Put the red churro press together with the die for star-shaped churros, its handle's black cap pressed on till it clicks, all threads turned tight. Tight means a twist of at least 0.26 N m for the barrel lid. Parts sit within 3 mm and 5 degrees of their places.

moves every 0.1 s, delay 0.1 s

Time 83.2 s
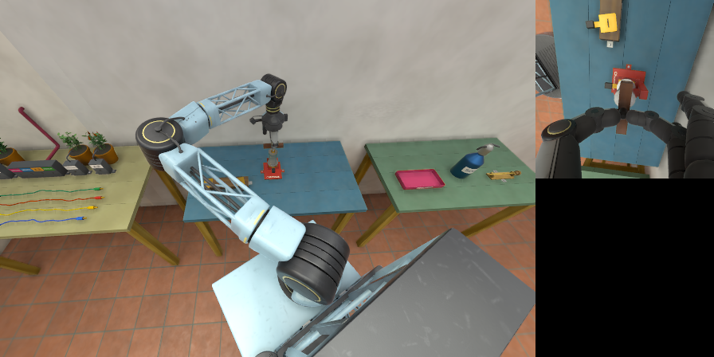C554 R505681437503600495489505599008t500481657i530594676m500512660r470594676e424606355

Rt500492500i500510495m500509500r500510495
Rt500489500i500519490m500511500r500517491
Rt500491501i500520488m500511500r500522488
Rt500496500i500516489r500519488
Ri500512491r500514489
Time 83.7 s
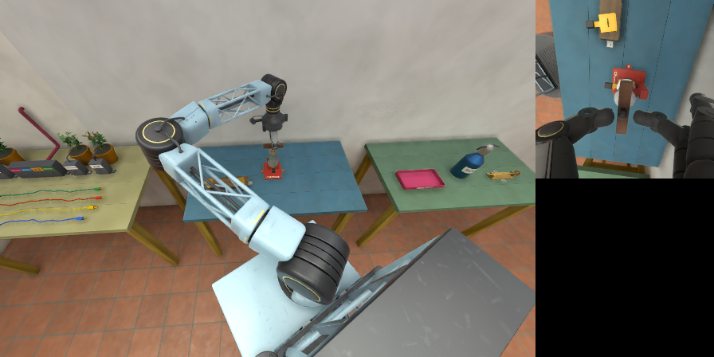C554 R505681437503600495489505599031t500471658i530614666m500525660r470616664e424607355

Ri500510492
R500494499t500500501e499501499
R500484498i500503497e500495498
R501477495500504503500i500504496r500505496e502486498
R502474491500510507500e507477501
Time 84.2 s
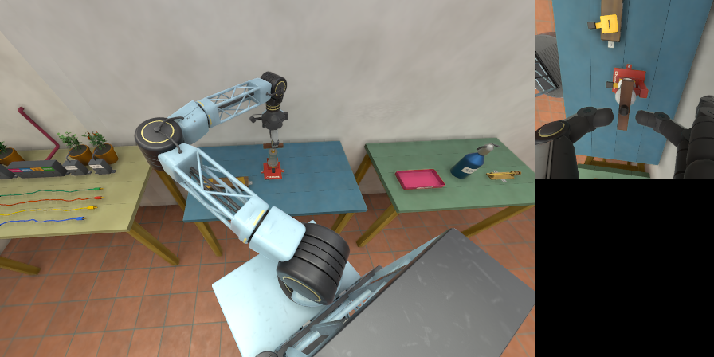C554 R505676436501600495491505599033t500471658i530621660m500527660r470618663e425604354

R504475486501517511500e510471502
R505474480502522514500r500504496e511465499
R506475474503524515500r500503497e510465496
R506477471504524515500e508467492
R505480470505523515500r500505496e504470488
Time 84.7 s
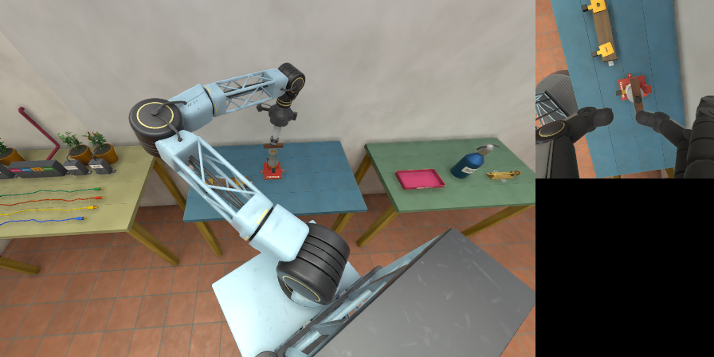C554 R506665427481598502522502598033t500471658i530622660m500527660r470621660e428592354

R505481470507523514500e503472485
R505484472506520512500r500503497e501476485
R504488476505516509500e500482486
R503494484503510505500
R501498493501505502500
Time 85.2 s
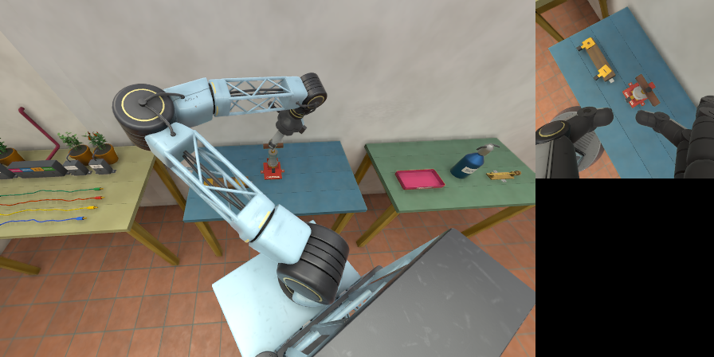C554 R508657414466591522554500584033t500471658i530622660m500527660r470625657e430579346

hold
hold
hold
hold
hold
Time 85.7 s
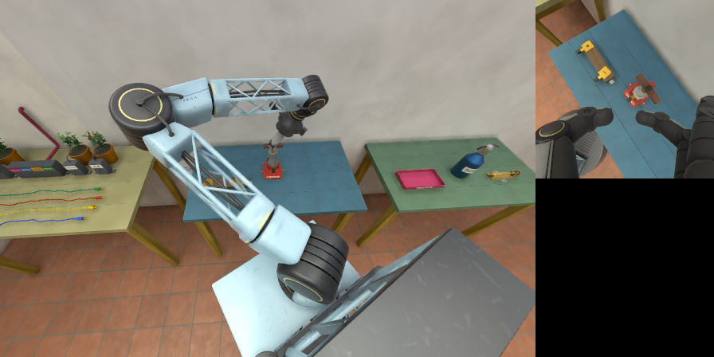C554 R508656413466591523556500583033t500471658i530622660m500527660r470625657e429578345

hold
hold
hold
hold
hold
